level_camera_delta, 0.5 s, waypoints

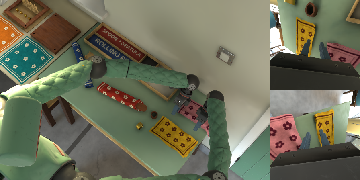R 344 1744 699, -33 85 -40, -54 -52 -66, 32. L 230 1742 793, -32 86 -40, 55 51 66, 32. Base. Camera 1809, 0 88 47, 100 0 0

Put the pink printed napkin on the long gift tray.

R502498501503503499500 L501497502502500498500 B500500500
